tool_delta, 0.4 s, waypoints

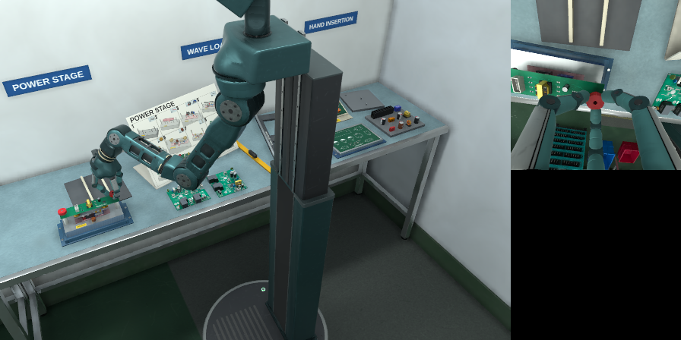R -510 1024 1164, 1 100 0, 99 -1 13, 22, tips 0 -20 152, 16 9 152, -16 9 152. Base. Camera 1145, 0 62 78, 100 1 0

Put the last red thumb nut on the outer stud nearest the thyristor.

R500500503500500500485t500508497i491493495m510494495 B500500500
